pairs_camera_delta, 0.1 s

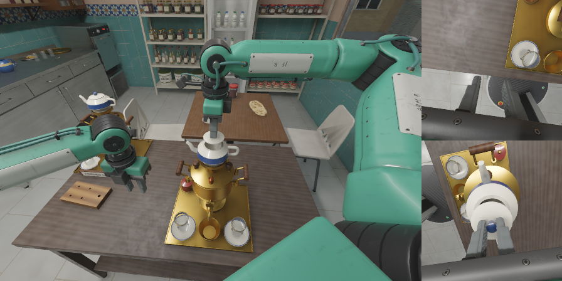R 9 -27 516, -1 76 65, 11 -65 75, 15. L -226 144 515, -1 76 65, 99 9 -10, 33. Base. Head -27 40. Camera 1434, 0 -76 -65

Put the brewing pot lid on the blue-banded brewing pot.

R: position x=-1 y=+4 z=+5 grip=-15 | L: position x=+0 y=+0 z=+0 | base forward=+0 left=+0 turn_left=+0.0
